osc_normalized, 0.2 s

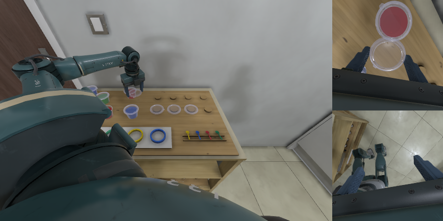R 281 -265 337, 0 0 -100, 0 -100 0, 110. L 359 582 82, 1 18 -98, 99 -12 -1, 76. Base. Head 45 43. Camera 88 59 463, 52 52 -68, 71 -71 0

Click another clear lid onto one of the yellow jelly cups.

[0.000, 0.000, 0.000, 0.000, 0.000, 0.000, -1.00, -0.262, 0.205, 0.016, 0.006, 0.001, 0.022, -0.33, 0.000, 0.000, 0.000, 0.000, 0.000]
